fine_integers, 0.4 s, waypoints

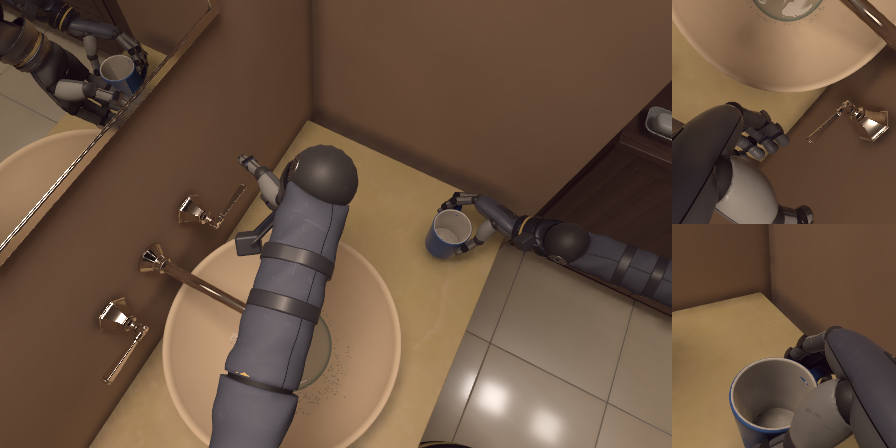R 696 -96 903, 13 62 -77, 99 -2 15, 72, tips 14 -3 124, 21 85 126, 4 84 125, -12 97 122, -28 103 103. L 763 260 1174, 82 40 -41, 32 27 91, 62, tips 15 -8 124, 21 -85 125, 4 -86 125, -12 -87 121, -28 -88 109. Camera 417 266 1784, 37 -14 -92, -30 -95 3
69634,-9620,90311,-18448,-19143,-8052,7182,1400,-261,12419,2074,8491,12560,383,8351,12538,-1225,9685,12249,-2799,10285,10303,76272,26004,117439,10757,19397,11775,6233,1510,-814,12408,2077,-8527,12538,442,-8565,12490,-1217,-8663,12109,-2758,-8811,10943

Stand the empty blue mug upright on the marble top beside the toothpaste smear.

69523,-9730,88599,-18435,-19058,-7970,5675,1485,3434,12217,2051,6694,12356,425,7449,12340,-1244,9154,12343,-2804,10276,10308,76225,26034,117469,10754,19395,11773,6240,1508,-845,12408,2028,-8575,12548,446,-8570,12485,-1220,-8645,12108,-2729,-8749,10927
